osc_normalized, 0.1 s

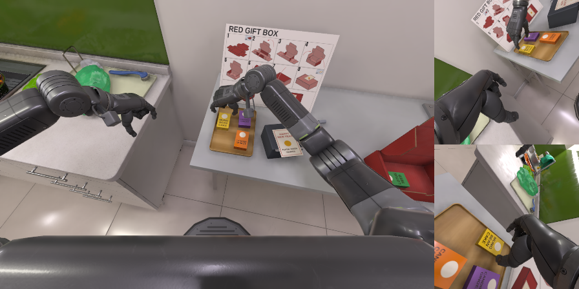R 537 -26 934, 24 -5 -97, 17 98 -1, 42, tips 15 8 124, 15 85 125, 6 44 74, -10 40 66, -21 39 59. L 411 237 1014, 0 0 -100, -82 57 0, 47, tips 15 -5 125, 15 -89 125, 6 -44 74, -10 -40 66, -22 -39 59. Base. Head 0 58. Camera 62 3 1455, 53 0 -85, 0 -100 0

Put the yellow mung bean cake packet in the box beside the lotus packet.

[-0.003, -0.003, 0.001, 0.003, 0.002, 0.003, 0.13, 0.000, 0.000, 0.000, 0.000, 0.000, 0.000, 0.000, 0.000, 0.000, 0.000, 0.000, 0.000, 0.000, 0.000, 0.000, -0.002, -0.004, 0.002, 0.000, 0.000, 0.000, 0.03, 0.000, 0.000, 0.000, 0.000, 0.000, 0.000, 0.000, 0.000, 0.000, 0.000, 0.000, 0.000, 0.000, 0.000, 0.000, 0.000, 0.000, 0.000, 0.000, 0.000]
